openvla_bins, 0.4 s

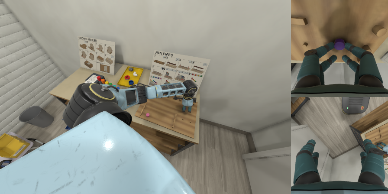R 408 225 145, 0 61 80, -61 -63 48, 112, tips 19 -66 131, 19 66 131, -19 66 131, -19 -66 131. L 308 87 722, 25 65 72, 32 -76 57, 21, tips 18 18 131, 19 -19 131, -19 -14 130, -19 15 130. Base. Head 52 53. Camera 659, 0 -61 -80

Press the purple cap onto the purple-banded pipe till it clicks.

128 128 128 128 128 128 255 128 128 128 128 128 128 128 128 128 128 128 128 98 103 106 128 128 128 11 128 125 127 128 132 126 128 132 126 128 124 126 128 128 128 128 128
